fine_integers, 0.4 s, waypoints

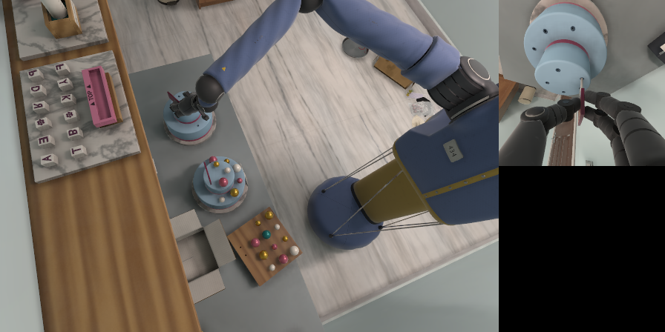R 904 -698 260, 32 -58 -75, 89 45 3, 0, tips 0 -11 176, 15 11 177, -15 10 178. Base. Camera 944 -36 1262, -19 -28 -94, -92 39 7
90431,-69841,26015,13150,20964,-4569,0,0,-1131,17553,1517,1077,17742,-1517,1042,17762,0,0,0

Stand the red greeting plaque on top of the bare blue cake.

90335,-69556,27145,13150,20968,-4567,669,0,-1575,17524,1517,1494,17702,-1517,1440,17730,4,3,5
